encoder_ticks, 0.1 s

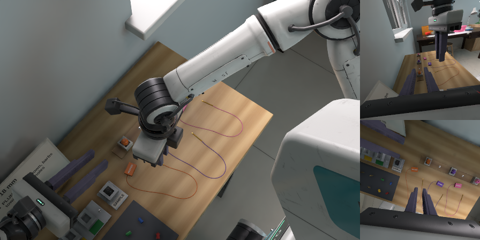R joints 134 10 -130 99 -46 61 46, 424 -51 95, 0 0 -100, 25 -97 0, 16. L joints 92 48 -108 87 -10 47 -94, 519 52 112, 3 -94 -34, -100 -4 0, 28. Torso joints 257. Base. Camera 220 162 907, 25 -35 -90, -78 -63 2
3571,2163,564,3177,1529,2746,2575,16,3100,2590,814,3035,1939,2582,976,28,257,0,0,2048

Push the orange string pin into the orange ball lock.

3529,2181,574,3197,1469,2731,2593,16,3100,2590,814,3035,1938,2582,976,28,258,0,0,2048
